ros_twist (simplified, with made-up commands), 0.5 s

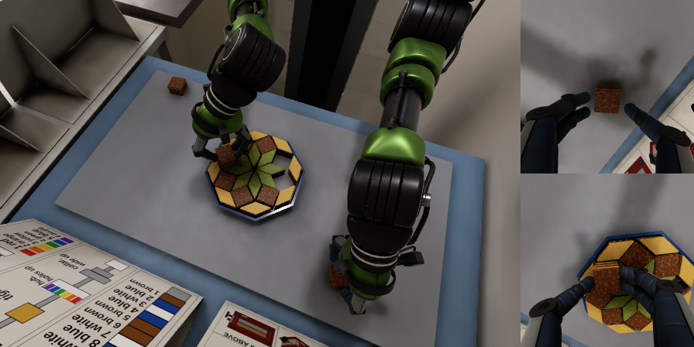R 535 -71 77, 0 0 -100, -71 71 0, 33, tips 0 -26 145, 12 25 146, -12 25 146. L 674 235 58, 0 0 -100, 91 42 0, 47, tips 0 33 145, 12 -31 147, -12 -31 146. Base. Camera 783 116 587, -41 -17 -90, -39 92 0

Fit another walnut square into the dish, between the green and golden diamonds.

right_twist: {linear: {x: 0.001, y: 0.001, z: -0.018}, angular: {x: 0.00, y: 0.00, z: 0.00}}
right_gripper: {position: 0.030}
right_thumb: {thumb_x: 0.000, thumb_y: 0.000, thumb_z: 0.000}
right_index: {index_x: 0.000, index_y: 0.000, index_z: 0.000}
right_middle: {middle_x: 0.000, middle_y: 0.000, middle_z: 0.000}
left_twist: {linear: {x: -0.001, y: 0.000, z: -0.018}, angular: {x: 0.00, y: 0.00, z: 0.00}}
left_gripper: {position: 0.047}
left_thumb: {thumb_x: 0.000, thumb_y: 0.000, thumb_z: 0.000}
left_index: {index_x: 0.000, index_y: 0.000, index_z: 0.000}
left_middle: {middle_x: 0.000, middle_y: 0.000, middle_z: 0.000}
cmd_vel: {linear: {x: 0.000, y: 0.000}, angular: {z: 0.000}}
